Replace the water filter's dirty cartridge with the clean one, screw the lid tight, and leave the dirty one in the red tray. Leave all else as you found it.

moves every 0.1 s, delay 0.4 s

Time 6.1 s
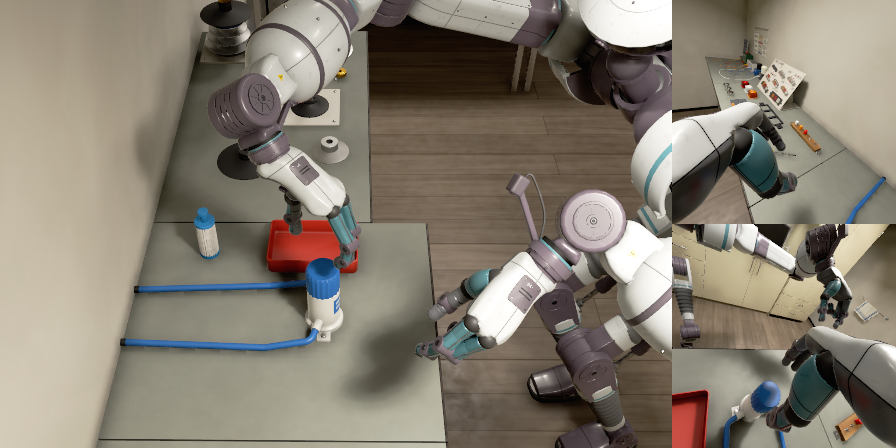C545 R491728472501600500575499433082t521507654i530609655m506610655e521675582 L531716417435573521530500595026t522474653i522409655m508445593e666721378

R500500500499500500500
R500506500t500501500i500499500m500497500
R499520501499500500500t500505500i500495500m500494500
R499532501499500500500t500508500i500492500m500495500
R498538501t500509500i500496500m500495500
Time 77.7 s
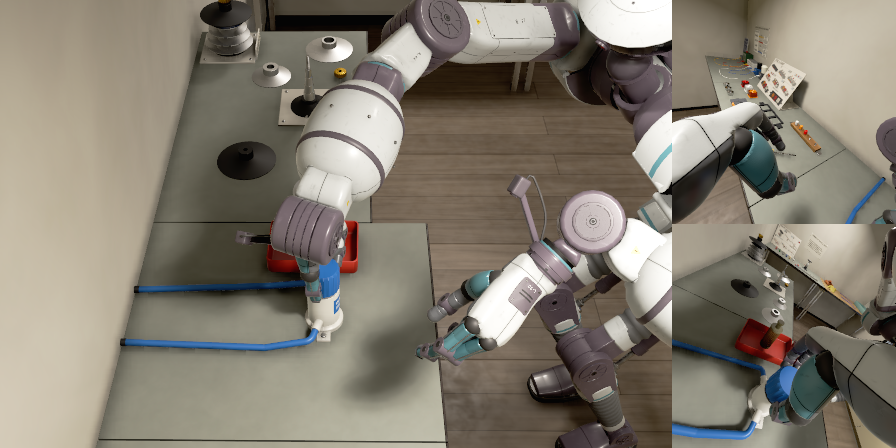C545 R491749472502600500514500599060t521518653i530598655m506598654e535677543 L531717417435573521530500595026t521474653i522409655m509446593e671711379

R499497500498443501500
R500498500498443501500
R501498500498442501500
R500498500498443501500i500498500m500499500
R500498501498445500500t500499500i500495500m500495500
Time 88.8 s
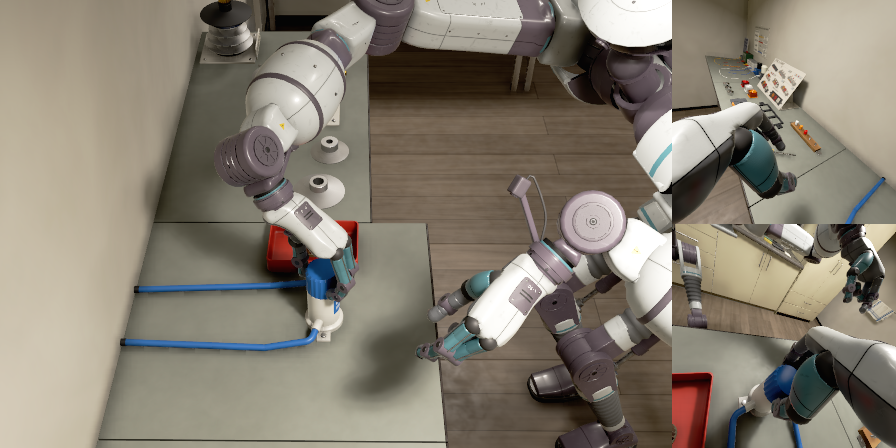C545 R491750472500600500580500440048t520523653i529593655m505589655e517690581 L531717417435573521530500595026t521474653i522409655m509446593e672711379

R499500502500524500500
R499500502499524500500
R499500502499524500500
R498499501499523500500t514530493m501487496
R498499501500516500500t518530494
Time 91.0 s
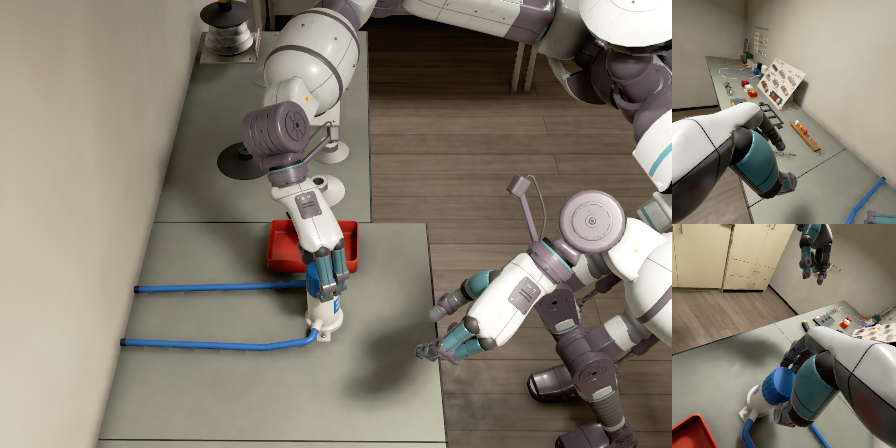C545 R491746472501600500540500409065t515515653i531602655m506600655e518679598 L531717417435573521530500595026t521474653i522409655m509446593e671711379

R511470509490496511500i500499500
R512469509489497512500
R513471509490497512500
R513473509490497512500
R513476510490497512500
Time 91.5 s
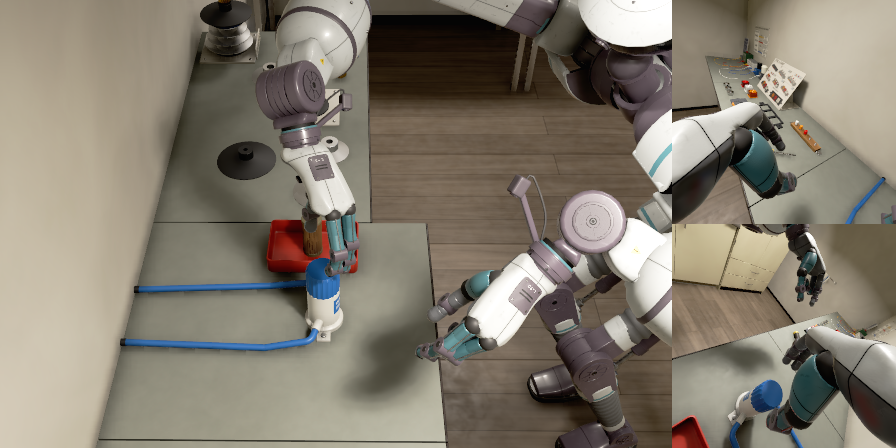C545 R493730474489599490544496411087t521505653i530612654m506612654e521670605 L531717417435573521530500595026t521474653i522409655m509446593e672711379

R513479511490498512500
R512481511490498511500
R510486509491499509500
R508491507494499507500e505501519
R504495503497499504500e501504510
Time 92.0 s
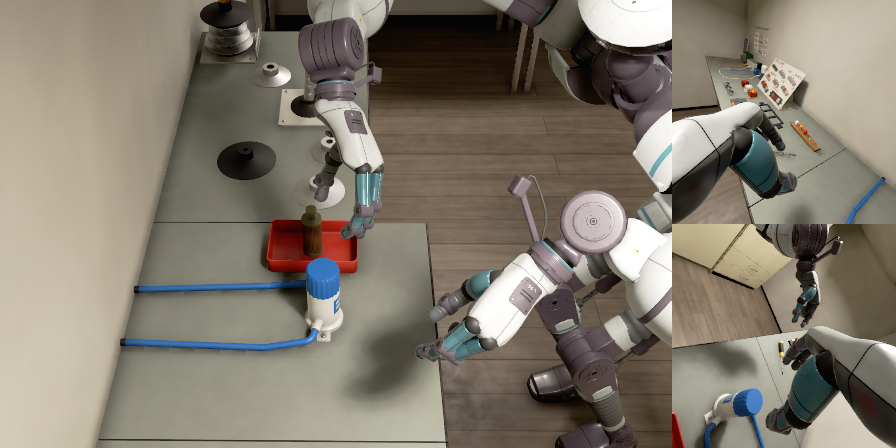C545 R499715478469590471551490414087t521505653i530612654m506612654e526663622 L531717417435573521530500595026t521474653i522409655m509446593e672711379

hold
hold
R500501500
hold
hold
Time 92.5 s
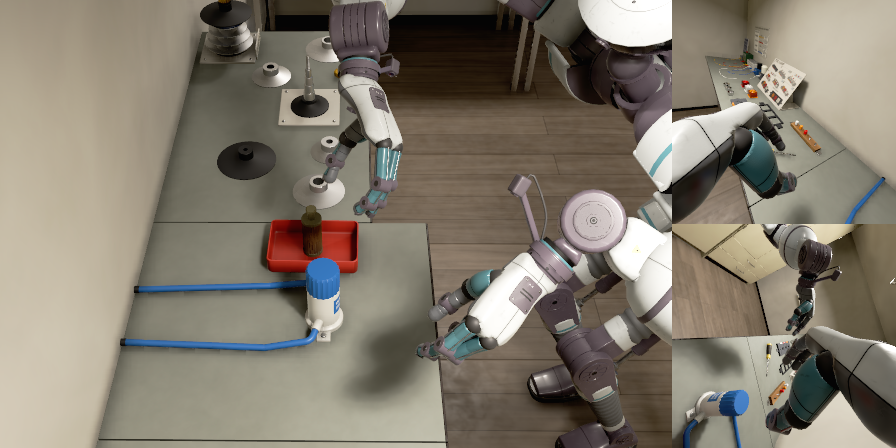C545 R503709481458582461554488416087t521505653i530612654m506612654e530662633 L531716418435573521530500595026t521474653i522409655m509446593e672711379

hold
hold
hold
hold
hold
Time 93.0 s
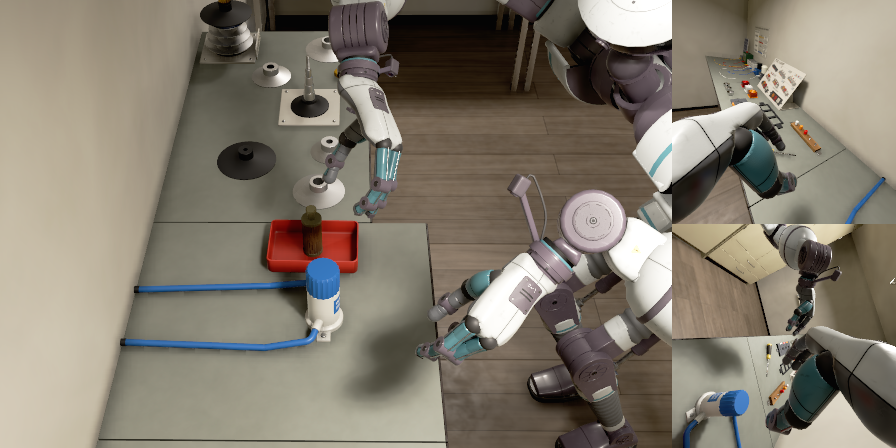C545 R503709481458582461554487416087t521505653i530612654m506612654e530662634 L531716417435573521530500595026t521474653i522409655m509446593e671711379

hold
hold
hold
hold
hold
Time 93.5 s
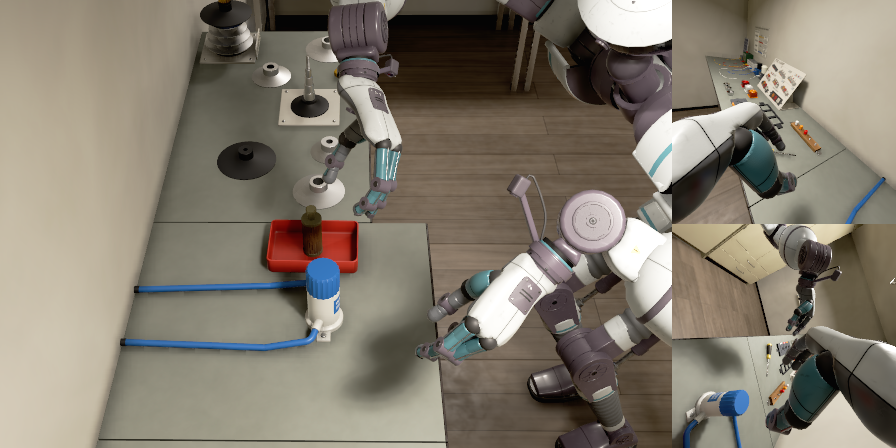C545 R503709481458582461554488416087t521505653i530612654m506612654e530662634 L531717417435573521530500595026t521474653i522409655m509446593e671711379

done
